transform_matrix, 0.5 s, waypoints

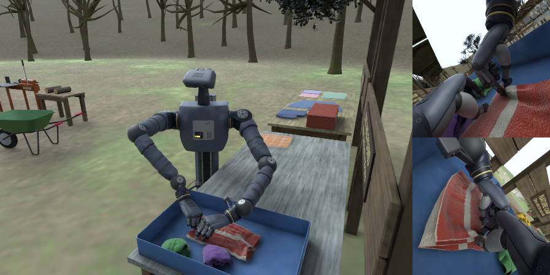R 629 0 828, 23 2 -97, 70 69 18, 0, tips 14 38 125, 16 54 126, 6 43 71, -10 40 63, -21 39 57. L 684 26 833, 28 -52 -81, -38 72 -59, 6, tips 15 -32 124, 16 -62 126, 6 -44 74, -10 -40 66, -21 -39 59. Base. Camera 1608 132 1616, -94 -7 -34, -7 100 -2
right matrix: -0.672 0.704 0.230 0.629 0.727 0.687 0.019 0.000 -0.144 0.180 -0.973 0.828; gripper: 0.000; thumb: 0.014 0.038 0.125; index: 0.016 0.054 0.126; middle: 0.006 0.043 0.071; ring: -0.010 0.040 0.063; little: -0.021 0.039 0.057
left matrix: -0.883 -0.378 0.279 0.684 -0.469 0.716 -0.517 0.026 -0.004 -0.587 -0.809 0.833; gripper: 0.006; thumb: 0.015 -0.032 0.124; index: 0.016 -0.062 0.126; middle: 0.006 -0.044 0.074; ring: -0.010 -0.040 0.066; little: -0.021 -0.039 0.059
base: 0.000 0.000 0.000

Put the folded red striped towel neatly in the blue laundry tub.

right matrix: -0.672 0.705 0.229 0.628 0.727 0.687 0.019 -0.003 -0.144 0.179 -0.973 0.840; thumb: 0.020 0.079 0.102; index: 0.025 0.013 0.100; middle: 0.006 0.043 0.065; ring: -0.010 0.040 0.059; little: -0.021 0.039 0.054
left gripper: 0.007; thumb: 0.014 -0.030 0.124; index: 0.015 -0.062 0.126; ring: -0.010 -0.041 0.066
